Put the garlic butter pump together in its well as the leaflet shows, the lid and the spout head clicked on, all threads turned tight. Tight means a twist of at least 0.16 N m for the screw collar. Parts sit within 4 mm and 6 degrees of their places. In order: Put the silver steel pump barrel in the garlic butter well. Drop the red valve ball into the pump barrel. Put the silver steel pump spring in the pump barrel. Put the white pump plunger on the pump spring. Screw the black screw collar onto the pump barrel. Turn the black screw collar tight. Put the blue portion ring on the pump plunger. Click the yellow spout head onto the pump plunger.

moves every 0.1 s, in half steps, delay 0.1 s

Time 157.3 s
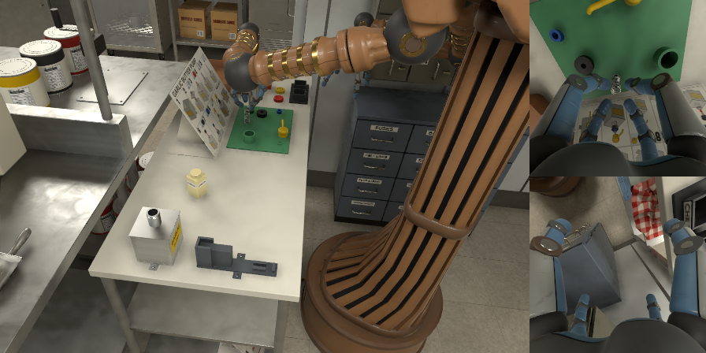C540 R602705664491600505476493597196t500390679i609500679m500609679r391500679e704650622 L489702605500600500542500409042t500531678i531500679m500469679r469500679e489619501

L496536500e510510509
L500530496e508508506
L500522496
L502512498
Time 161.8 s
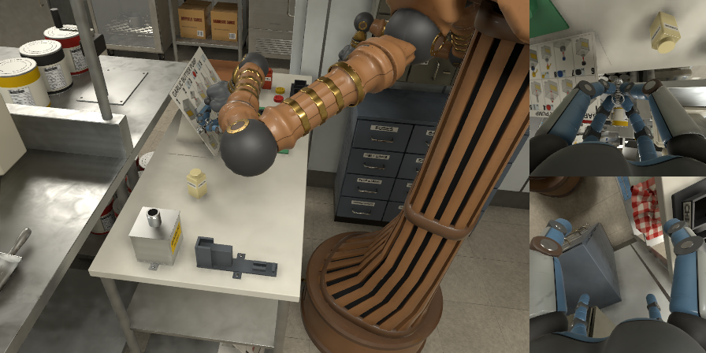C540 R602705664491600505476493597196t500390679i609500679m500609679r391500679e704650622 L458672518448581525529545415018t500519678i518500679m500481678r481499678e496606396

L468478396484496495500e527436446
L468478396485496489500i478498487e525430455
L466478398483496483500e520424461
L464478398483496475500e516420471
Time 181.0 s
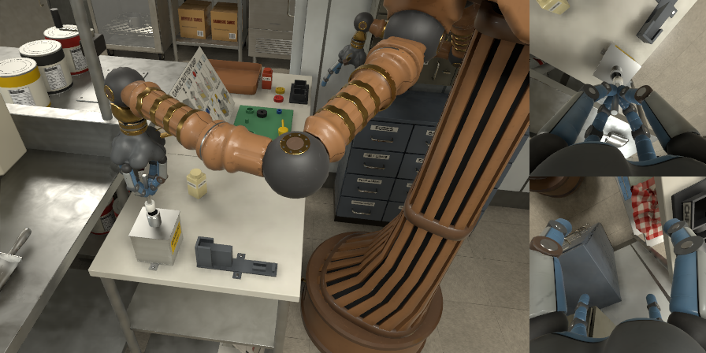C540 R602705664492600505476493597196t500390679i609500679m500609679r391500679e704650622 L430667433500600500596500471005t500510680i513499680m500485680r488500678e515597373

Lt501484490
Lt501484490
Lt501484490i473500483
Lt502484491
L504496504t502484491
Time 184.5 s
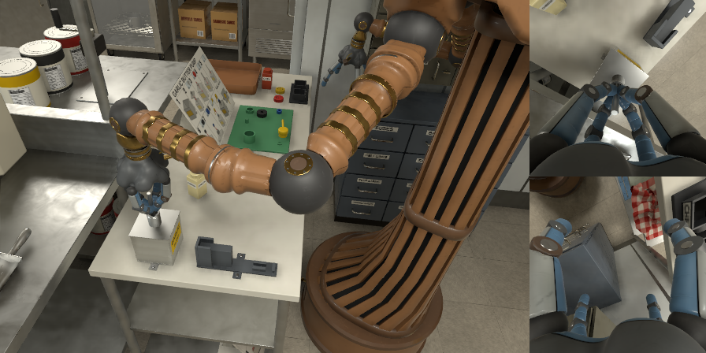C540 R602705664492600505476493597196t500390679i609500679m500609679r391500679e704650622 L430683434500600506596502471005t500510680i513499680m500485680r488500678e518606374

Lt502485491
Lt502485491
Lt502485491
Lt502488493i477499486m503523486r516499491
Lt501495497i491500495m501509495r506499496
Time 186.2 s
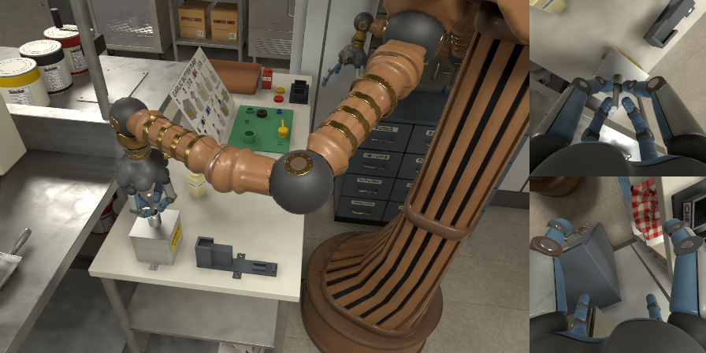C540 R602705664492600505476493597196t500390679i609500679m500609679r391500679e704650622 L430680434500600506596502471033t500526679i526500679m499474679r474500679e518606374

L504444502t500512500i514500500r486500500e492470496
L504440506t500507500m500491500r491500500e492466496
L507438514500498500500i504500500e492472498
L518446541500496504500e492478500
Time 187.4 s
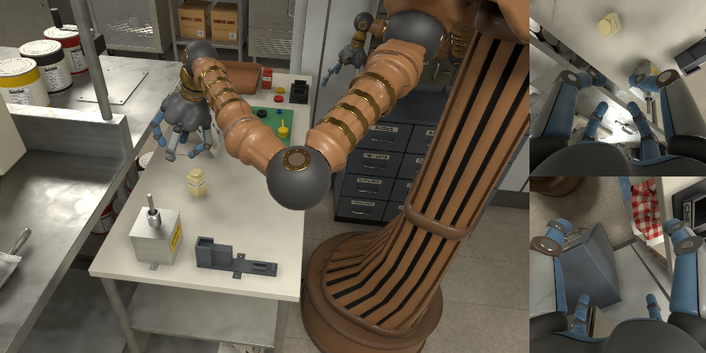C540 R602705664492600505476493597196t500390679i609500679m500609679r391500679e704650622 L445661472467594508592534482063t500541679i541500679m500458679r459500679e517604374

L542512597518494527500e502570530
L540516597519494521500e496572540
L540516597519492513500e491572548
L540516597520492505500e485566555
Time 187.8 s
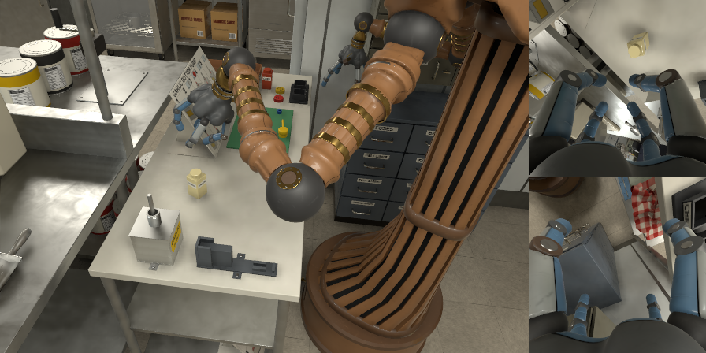C540 R602705664492600505476493597196t500390679i609500679m500609679r391500679e704650622 L453663493450585518585551493063t500541679i541500679m500458679r459500679e517619380

L538518596520494499500e482562561
L538520594518494497500e482560565
L538520594518492493500e482558571
L538522596519492491500e484556575
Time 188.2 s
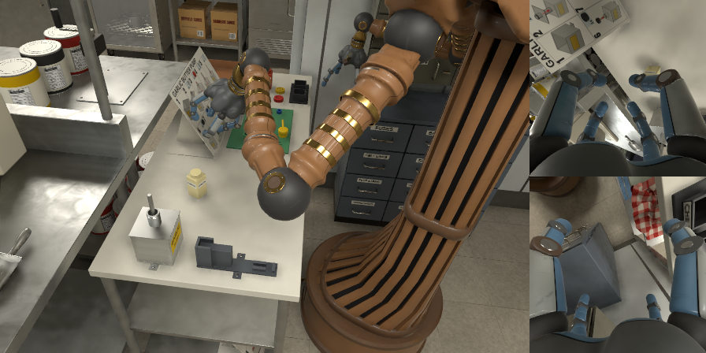C540 R602705664492600505476493597196t500390679i609500679m500609679r391500679e704650622 L462667515450582527586550505063t500541679i541500679m500458679r459500679e514633394

L536522596519492491500e487554577
L538522594516492493500e491554578
L538522594516492493500e497552578
L538524594517492491500e499548576
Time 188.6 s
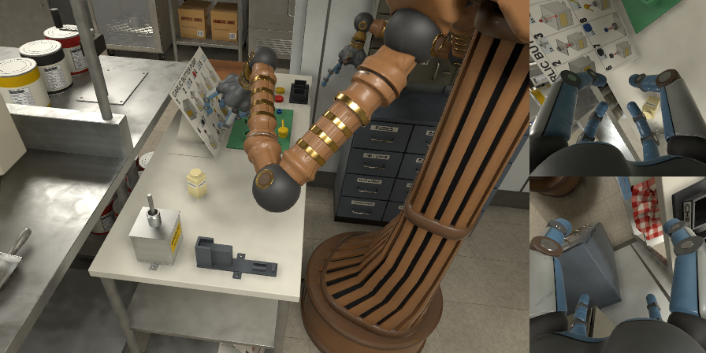C540 R602705664492600505476493597196t500390679i609500679m500609679r391500679e704650622 L470673536454582534589543517063t500541679i541500679m500458679r459500679e511645411

L537526592517494489500e505546576
L537526592515494489500e505542580
L536526594511492487500e499534586
L536526594505492482500e490522596
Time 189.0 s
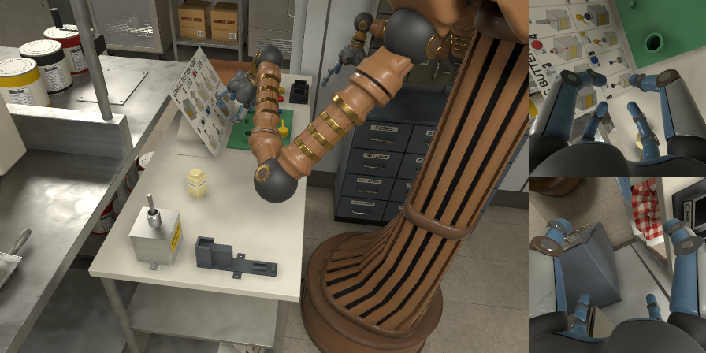C540 R602705664492600505476493597196t500390679i609500679m500609679r391500679e704650622 L479678557459582540591532527063t500541679i541500679m500458679r459500679e511654429

L535528592501494478500e482508601
L533526588495494476500e452474597
L531526582489494475500e424438594
L525522580483494475500e420420601
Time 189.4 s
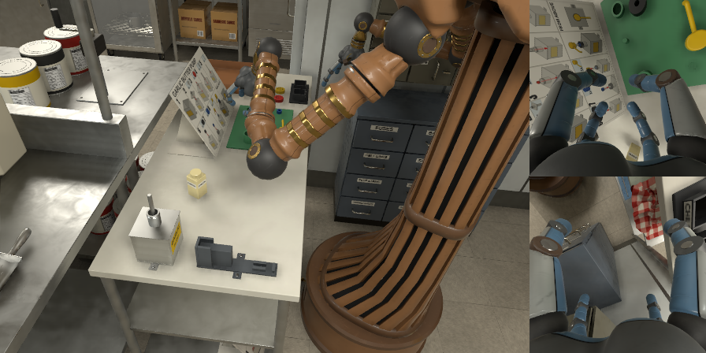C540 R602706664492600505476493597196t500390679i609500679m500609679r391500679e704650622 L487685577472589535593517531063t500541679i541500679m500458679r459500679e506655450

L525522580479494475500e447434617
L527524582477494475500e462436626
L529528582477494477500e476436631
L529530584477494481500e498448632
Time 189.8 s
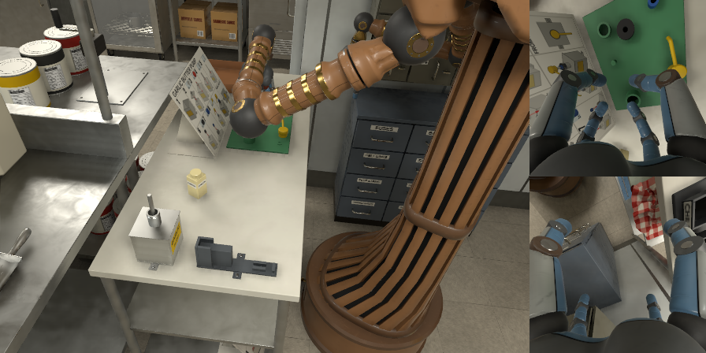C540 R602706664492600505476493597196t500390679i609500679m500609679r391500679e704650622 L494692595488598518594505535063t500541679i541500679m500458679r459500679e494640476

L533534588481494483500e522464636
L533538586485494487500e537474626
L529542580488494493500e543478613
L524544566494494498500
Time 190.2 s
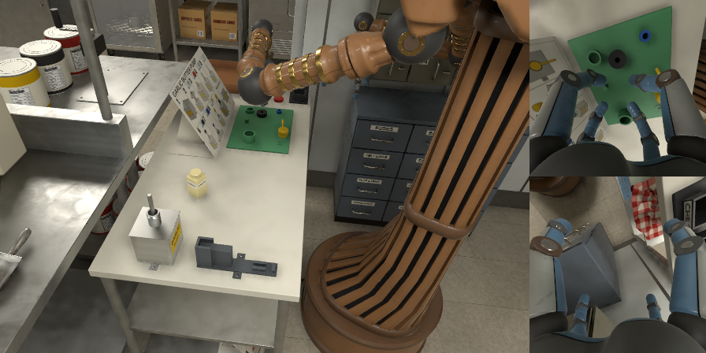C540 R602706664492600505476493597196t500390679i609500679m500609679r391500679e704650622 L502700614499600502592500539063t500541679i541500679m500458679r459500679e498631505

L515542543500496500500
L505538522
L500534506
L498522498
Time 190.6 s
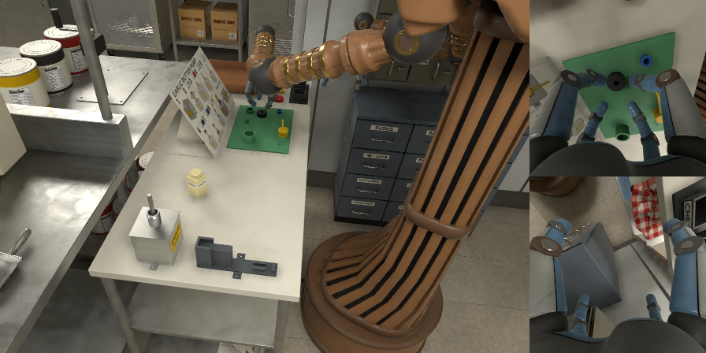C540 R602705664492600505476493597196t500390679i609500679m500609679r391500679e704650622 L505710623500600499591500541063t500541679i541500679m500458679r459500679e506630519

hold
L500500496
hold
hold
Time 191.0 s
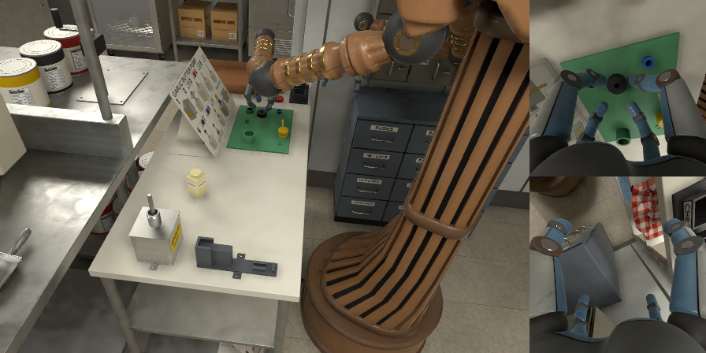C540 R602705664491600505476493597196t500390679i609500679m500609679r391500679e704650622 L505712623500600500591500541063t500541679i541500679m500458679r459500679e507631518

hold
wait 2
L498498494
hold
hold
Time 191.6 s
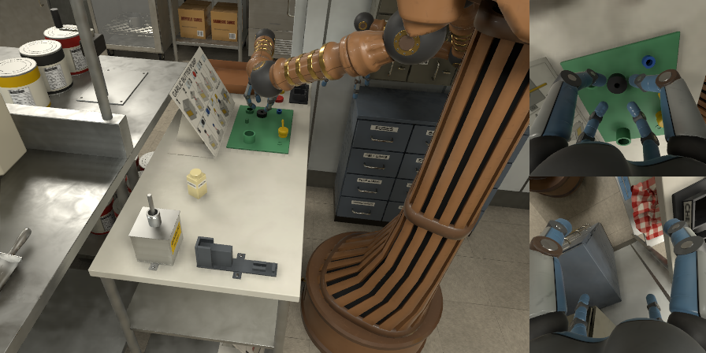C540 R602705664491600505476493597196t500390679i609500679m500609679r391500679e704650622 L505712622500600500591500541063t500541679i541500679m500458679r459500679e507632518

hold
L498516498
L498534498
L500538496500500498500
L500530496e509502511
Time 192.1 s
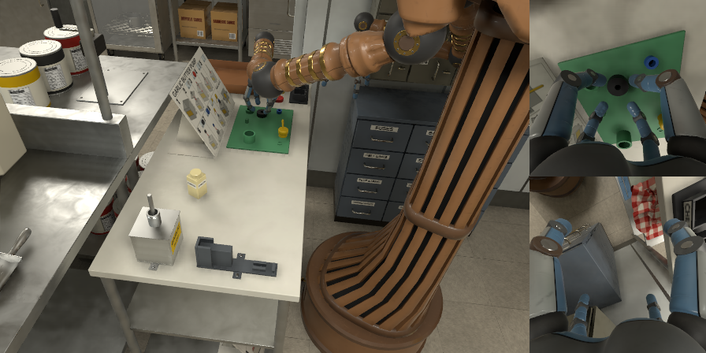C540 R602705664491600505476493597196t500390679i609500679m500609679r391500679e704650622 L504716622500600500591500541063t500541679i541500679m500458679r459500679e508633518

L502524496
L502518498
L502510498
hold
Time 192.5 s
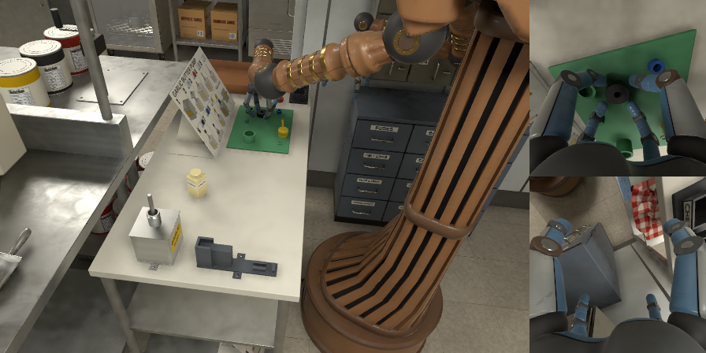C540 R602705664491600505476493597196t500390679i609500679m500609679r391500679e704650622 L505722622501600500591499541063t500541679i541500679m500458679r459500679e510634519

hold
L502498502t500497500i497500500m500503500r503500500
L506498506t500494500i495500500m500505500r505500500
L506498504i495500500m500505500
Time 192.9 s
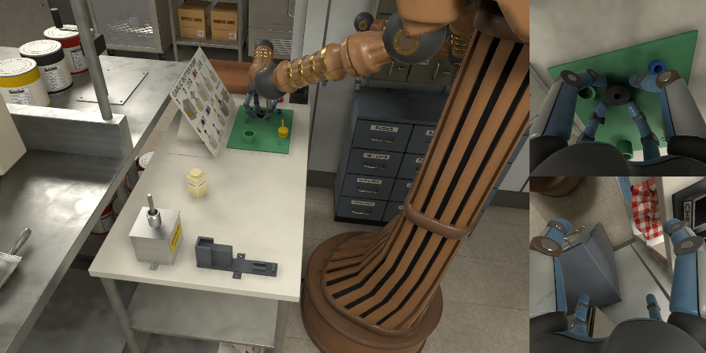C540 R602705664491600505476493597196t500390679i609500679m500609679r391500679e704650622 L505723623501600500591500541062t500540679i541500679m500459679r459500679e510634519

Lt500494500i495500500m500505500r505500500
Lt500494500i495500500m500506500r505500500
Lt500494500i495500500m500505500r505500500
Lt500494500i495500500m500506500r505500500
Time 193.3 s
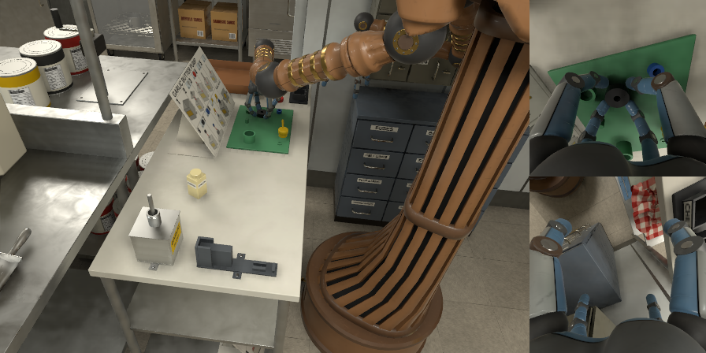C540 R602705664491600505476493597196t500390679i609500679m500609679r391500679e704650622 L505723623500600500591500541049t500533679i535500679m500464679r465500679e511634520

Lt500494500i495500500m500506500r505500500
Lt500497500i494500500m500501500r501500500
Lt500500499i494500500m500501499
L502500498500500500500t500494497i494500497m500509496r508500497
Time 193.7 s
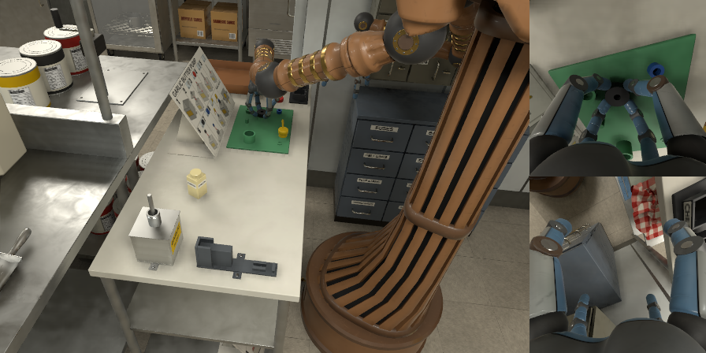C540 R602705664491600505476493597196t500390679i609500679m500609679r391500679e704650622 L505722623500600500591500541041t500528680i530500679m500467680r468500680e511634520

Lt500486493i484500491m500521491r520500491
Lt500479490i474500485m500530485r530500485
Lt500483491i478500488m500526487r525500487
Lt500483492m500525488r524500488
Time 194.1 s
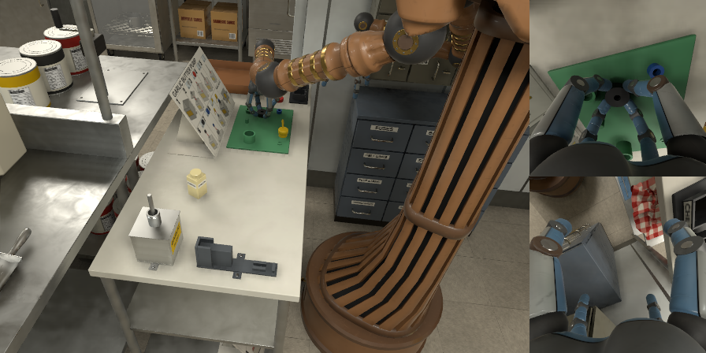C540 R602705664491600505476493597196t500390679i609500679m500609679r391500679e704650622 L505723624500600500591500541038t500526679i528500678m500468679r469500679e511634520

hold
L500494496
L500476496
L497456490500496500500
L488444465504492502500e466498458
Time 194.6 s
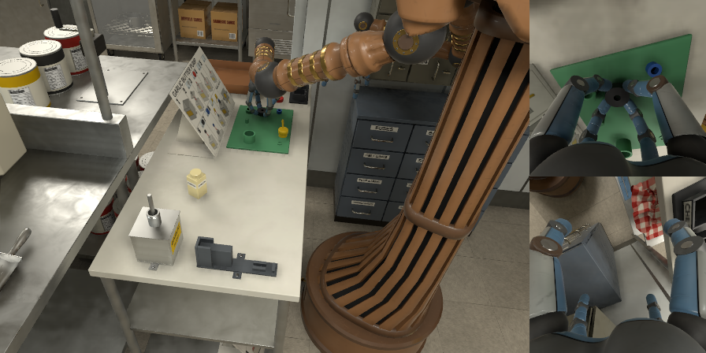C540 R602705664491600505476493597196t500390679i609500679m500609679r391500679e704650622 L505720623500600500591500541038t500526679i528500678m500468679r470499679e510634520

L478442437508488504500t500483491i477500488m499527487r525501487e452508423
L471446418512486505500t500480490i474500486m499530485r528501485
L469450412514484507500t500477487i470500482m499534481r533501481
L469458412519484511500r533500481e477536382
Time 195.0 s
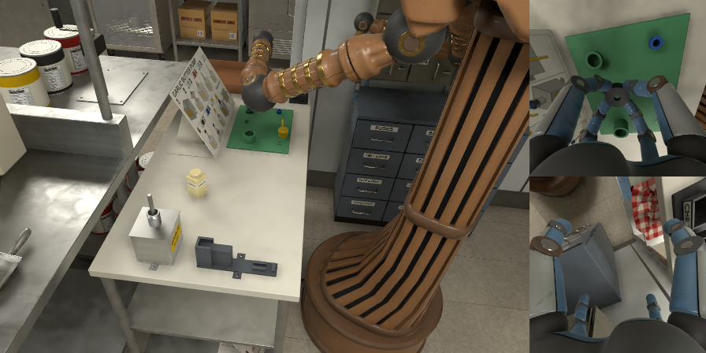C540 R602705664491600505476493597196t500390679i609500679m500609679r391500679e704650622 L500708610496600508587500550038t500526679i527500678m500469679r470500679e501636503

L471464414523484513500e489538377
L475466416525484516500e503540378
L475468420525484518500e515540383
L475472420525482518500e525542387
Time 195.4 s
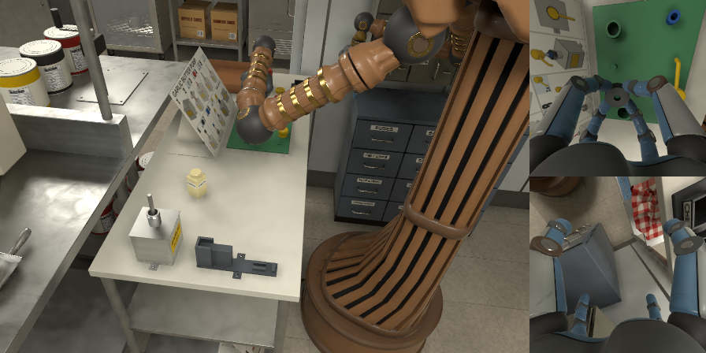C540 R602705664491600505476493597196t500390679i609500679m500609679r391500679e704650622 L493699593484595525580498560038t500526679i527499678m500469679r470500679e498645475

L475472420525482518500e535540388
L473468416523480515500e542536392
L471466412521478513500e548530399
L469468408517476509500e548524407
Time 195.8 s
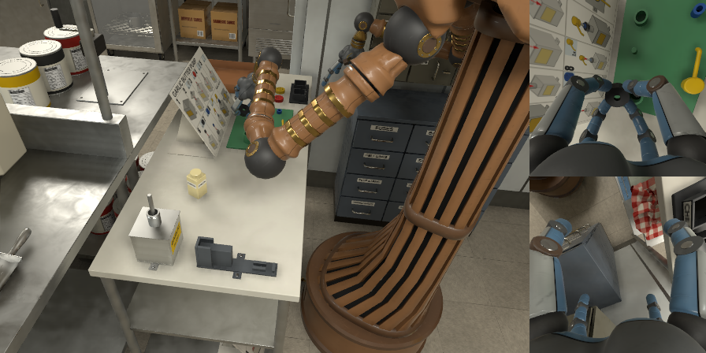C540 R602705664491600505476493597196t500390679i609500679m500609679r391500679e704650622 L486692576468586539571494570038t500526679i527499678m500469679r470500679e505654450

L468468406514474507500e545518419
L466468404508470502500e538512432
L464468404504470498500e533506444
L464468404504470494500e529502450
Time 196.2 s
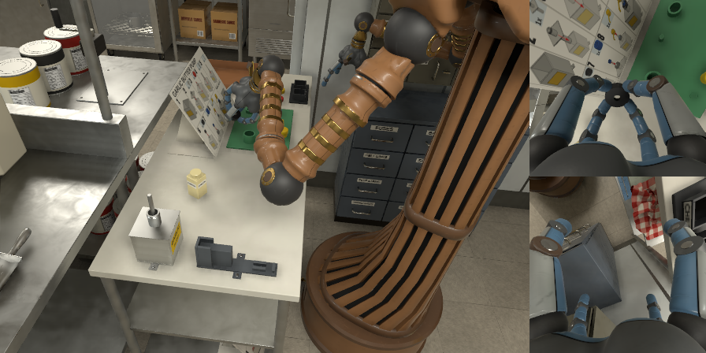C540 R602705664491600505476493597196t500390679i609500679m500609679r391500679e704650622 L478685556457581540556489582038t500526679i527499678m500469679r470500679e515658430

L464468402504468494500e527502455
L464470402502468494500e526502461
L464470404502468494500i471501483e528502466
L464470404504468494500e528500468
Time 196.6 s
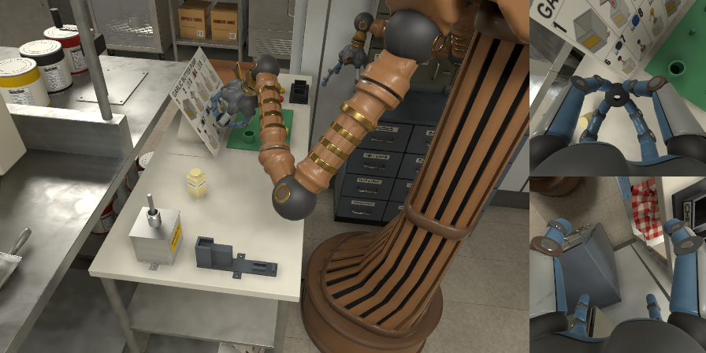C540 R602705664491600505476493597196t500390679i609500679m500609679r391500679e704650622 L469678535452581533535484592038t500526679i527499678m500469679r470500679e523659419

L464470402504468494500e526500467
L464472402504468496500e526500471
L464472402502468496500e522498473
L464472402502468494500e513494479
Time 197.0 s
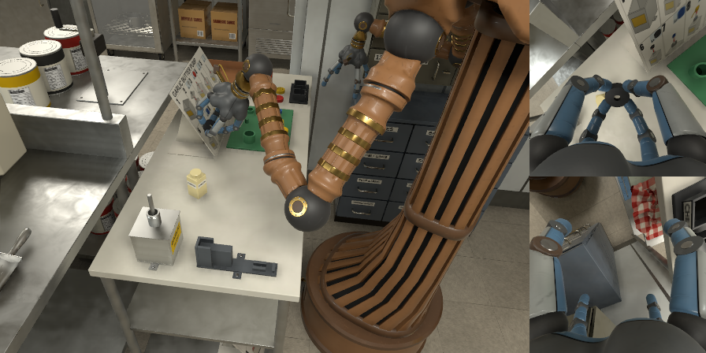C540 R602705664491600505476493597196t500390679i609500679m500609679r391500679e704650622 L461671514448582524512479597038t500526679i527500678m500469679r470500679e530660410

L462472404501470490500e501490482
L462472404499472486500e487482485
L462472404497472482500e473472486
L463474408495474476500e461464488
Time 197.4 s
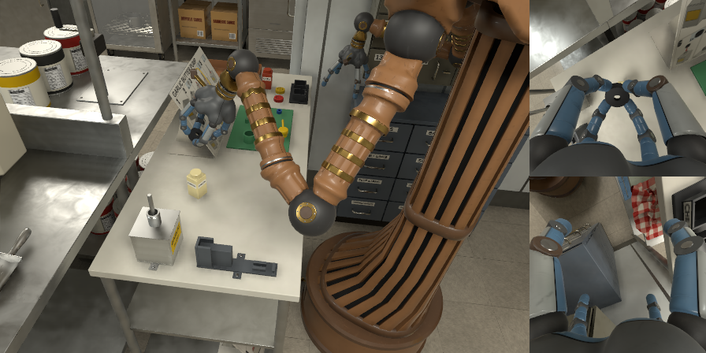C540 R602705664491600505476493597196t500390679i609500679m500609679r391500679e704650622 L452665493451586514489478597038t500526679i527500678m500469679r470500679e532658405

L465476414496476472500e453460489
L465478416496480470500e451456489
L467480420496482468500e451452489
L467480418496482468500e452436473
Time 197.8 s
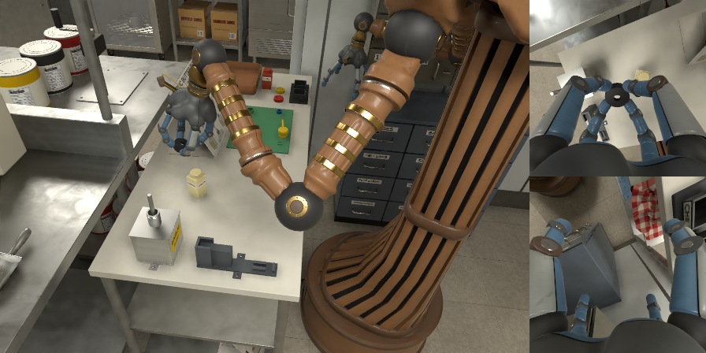C540 R602705664492600505476493597196t500390679i609500679m500609679r391500679e704650622 L445661474469595504469486594038t500526679i527500678m500469679r470500679e523650403

L465480412498482468500e455418455
L464480406500482472500e465416450
L462482402499482476500e477420453
L464488404501484482500e487414445
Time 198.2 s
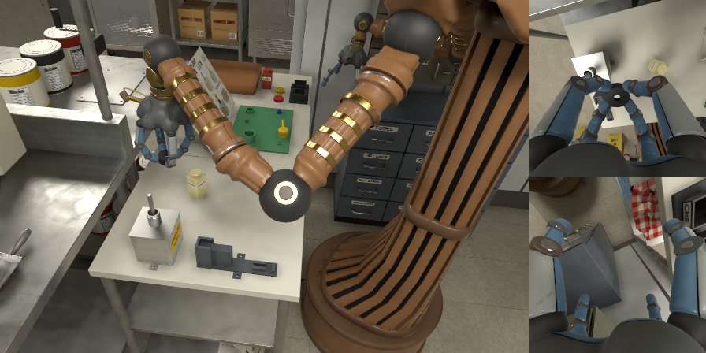C540 R602705664492600505476493597196t500390679i609500679m500609679r391500679e704650622 L437658455492600500454496589038t500526679i527500678m500469679r470500679e514634394

L465494408501484488500t499478488i471502483r533499480e496404438
L472506424500486494500e505422446
L483518445500490500500e510460469
L492526471
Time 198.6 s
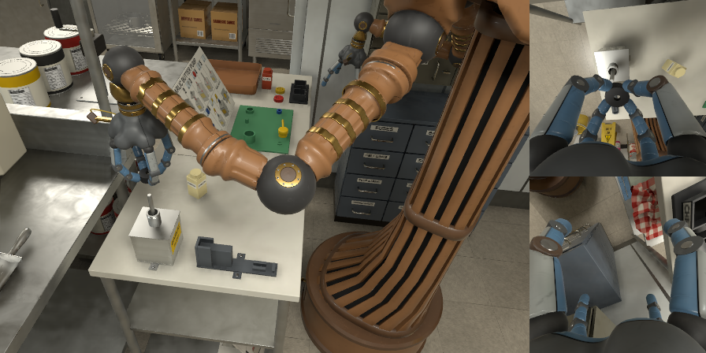C540 R602705664492600505476493597196t500390679i609500679m500609679r391500679e704650622 L429658437501600500444501583038t500526679i527500678m500469679r470499679e513616383

L499528490
L502520502
hold
hold
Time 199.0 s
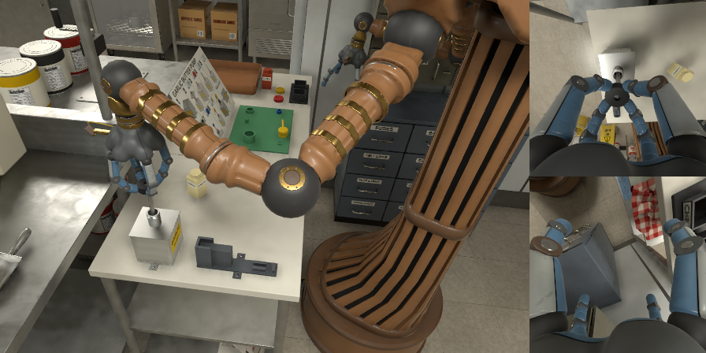C540 R602705664492600505476493597196t500390679i609500679m500609679r391500679e704650622 L428664435500600500444500583038t500526679i527500678m500469679r470499679e515617381

hold
Lt499478488i471500483r533500481
hold
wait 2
L504498500
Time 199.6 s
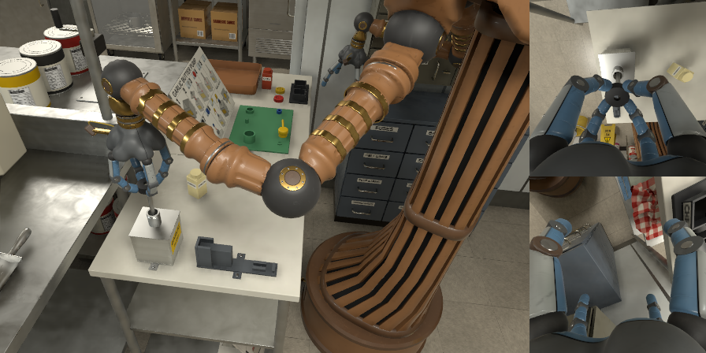C540 R602705664492600505476493597196t500390679i609500679m500609679r391500679e704650622 L428663435500600500444500583038t500526679i527500678m500469679r470499679e515617381

L506498502
hold
hold
L502500500
L502512500
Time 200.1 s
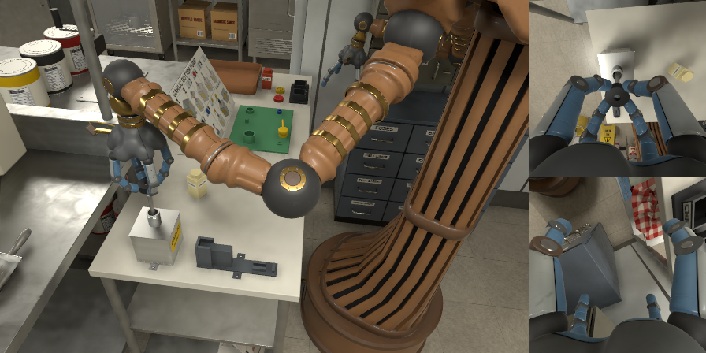C540 R602705664492600505476493597196t500390679i609500679m500609679r391500679e704650622 L429663435500600500444500583038t500526679i527500678m500469679r470499679e515617381

L504526502
L504530502
L504528500e504510502
L504522500e504506500
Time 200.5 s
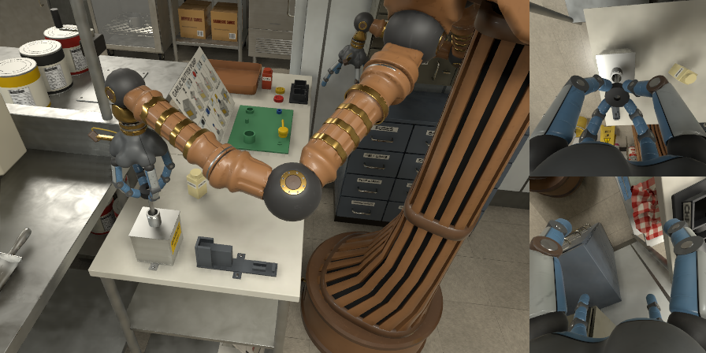C540 R602705664492600505476493597196t500390679i609500679m500609679r391500679e704650622 L429669435500600500444500583038t500526679i527500678m500469679r470499679e516620382

L502516500t499478488i471500483m497534481r533501481e502506502
L502514500
L502512500
L502506498
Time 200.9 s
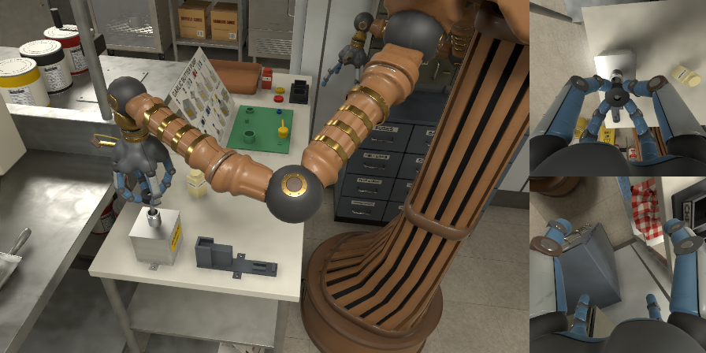C540 R602705664492600505476493597196t500390679i609500679m500609679r391500679e704650622 L429673435500600500444500583038t500526679i527499678m499469679r470500679e517621382

hold
L504498500
hold
hold
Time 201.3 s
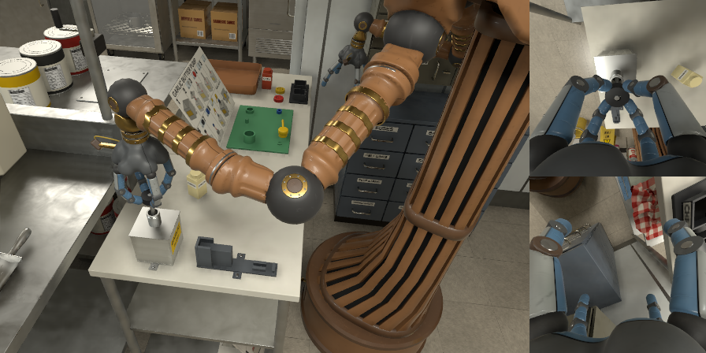C540 R602705664492600505476493597196t500390679i609500679m500609679r391500679e704650622 L429674435500600500444500583038t500526679i527499678m499469679r470500679e517622382

L502516500
L502534500t499478488m499534481r533499481
L502542500
L502536500e504512504
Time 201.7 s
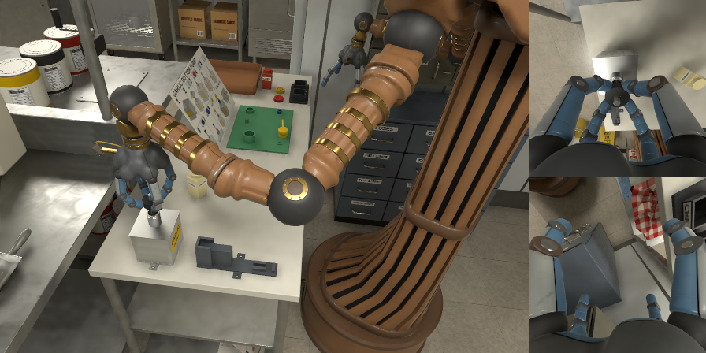C540 R602705664492600505476493597196t500390679i609500679m500609679r391500679e704650622 L429679435500600500444500583038t500526679i527499678m499469679r470500679e518624383

L502526500e504506502
L504518500e502506504
L504516500
L502514500
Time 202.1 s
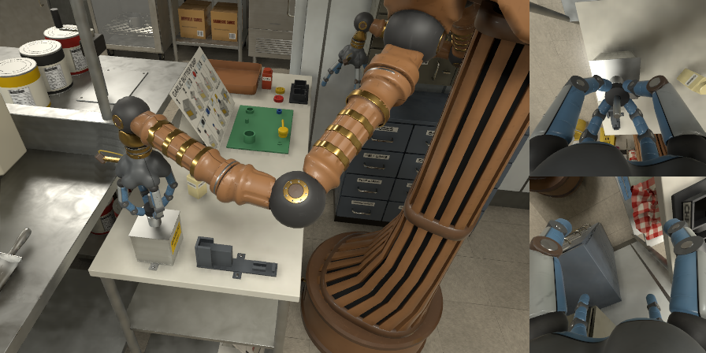C540 R602705664492600505476493597196t500390679i609500679m500609679r391500679e704650622 L429685435500600499444500583038t500526679i527499678m499469679r470500679e519626384

hold
hold
hold
hold
L502506500502522500500
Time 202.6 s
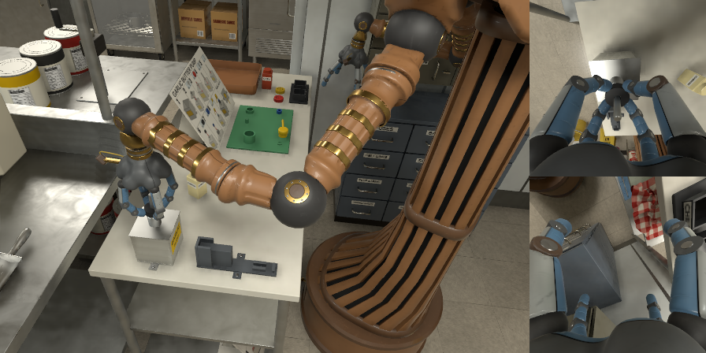C540 R602705664491600505476493597196t500390679i609500679m500609679r391500679e704650622 L429686435500600499444500583037t500526679i527499678m499469679r470500679e519627384

L502508500502548500500e496486492
L502508502500574500500t499478488i472502484m501533481e493474488
L506506504500594498500t499478488e491468487
L506504504502600500500t499478488i470502483r532498481
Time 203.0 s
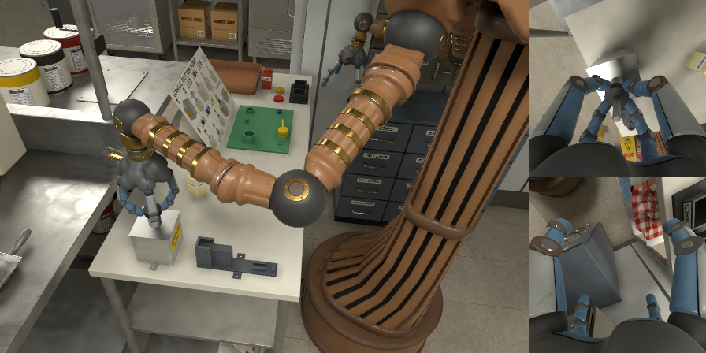C540 R602705664492600505476493597196t500390679i609500679m500609679r391500679e704650622 L429686435499600499473500596038t500526679i528499678m499468679r471500678e519623382

L504504504502600500500t499479488e495470488
L506504504502598500500t499479488
L504504504500598500500t499479488e491468489
L504504504500600500500t499479488
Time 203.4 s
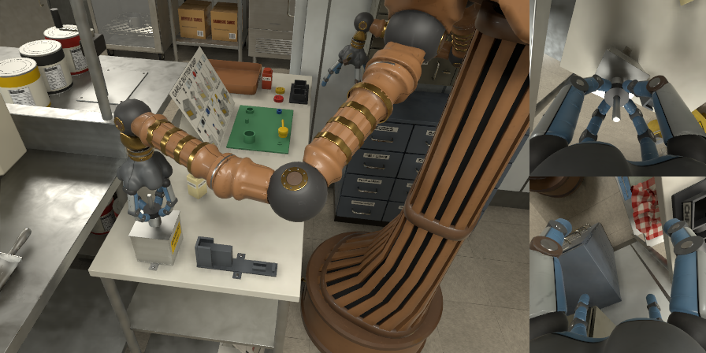C540 R602705664492600505476493597196t500390679i609500679m500609679r391500679e704650622 L430686435500600500545500589037t500525678i528499678m500468679r471500678e518617379

L504504504502600500500t499479488e492470492
L504504504502598498500t499479488
L504504502502598498500t499479489i470503483
L504504504502600500500t499479489e492474496
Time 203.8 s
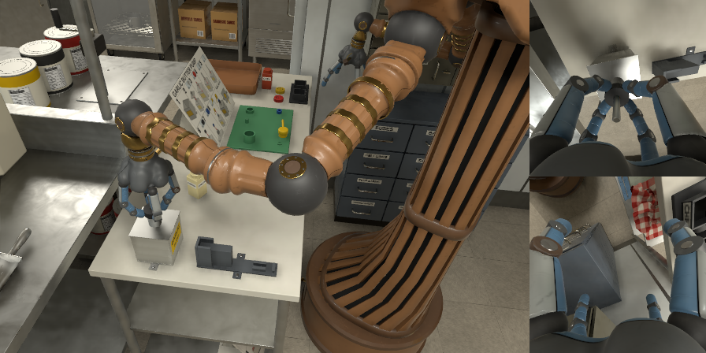C540 R602705664492600505476493597196t500390679i609500679m500609679r391500679e704650622 L430686435500600499593500535037t500525678i528499678m499468679r470500678e516609377

L504504504502600500500t499479489
L504504504502598500500t499478488r532497481
L504504504502598498500t499478488m501533482e494480498
L504504504500600498500t499478488
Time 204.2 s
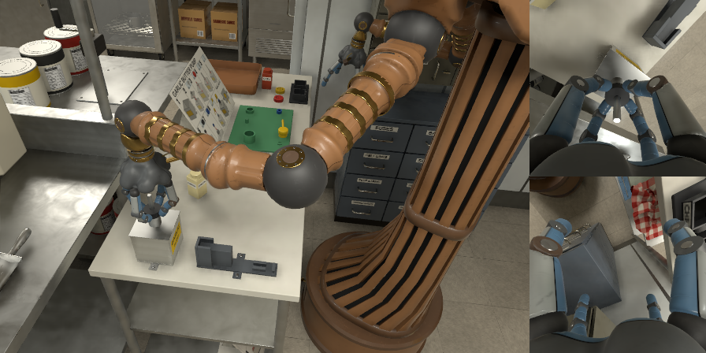C540 R602705664492600505476493597196t500390679i609500679m500609679r391500679e704650622 L430686434500600500593500463037t500526679i528499678m499469679r470500678e515604375

L504504504500598500500t499478488e490474499
L504504504502596500500t499478488
L504504504502596498500t499478488
L504504504500596498500t499478488e490482503
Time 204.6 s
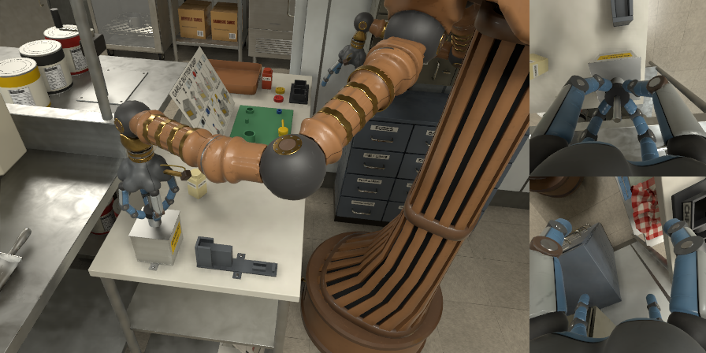C540 R602705664492600505476493597196t500390679i609500679m500609679r391500679e704650622 L430687434500600500545500411037t500526679i528500678m500469679r470500678e514599374

L504504504500594500500t499478488
L504504504502594500500t499478488i470502482r532497482
L504504504502594498500t499478488e492486504
L504504504500594498500t499478488i470501482
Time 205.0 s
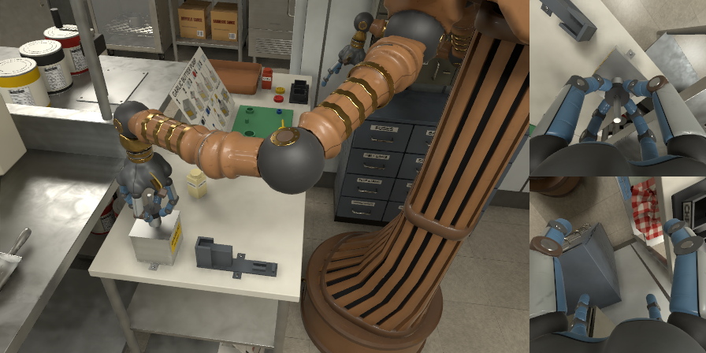C540 R602705664492600505476493597196t500390679i609500679m500609679r391500679e704650622 L430687434500600500476500403037t500526679i528500678m500469679r471500678e513595374

L504504506500596500500t499478488
L504504506500596500500t499478488e492486504
L504504504500594500500t499478488
L504504504500594500500t499478488i469501482
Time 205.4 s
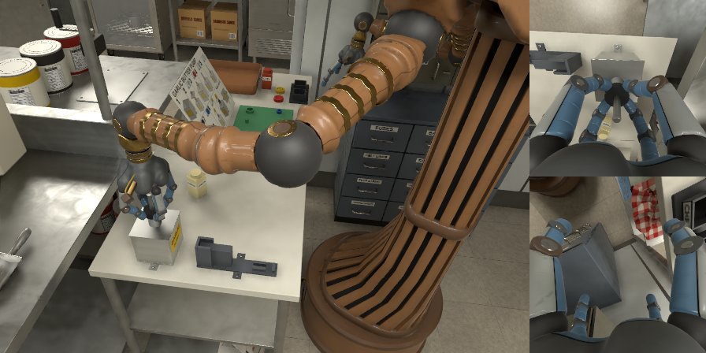C540 R602705664492600505476493597196t500390679i609500679m500609679r391500679e704650622 L429687434500600500418499443037t500526679i528500678m501469679r471500678e512591375

L504504504500594498500t499478488e494488504
L504504504500592498500t499478488r531498482
L504504504500580500500t499478488
L504502504500562500500t499478488
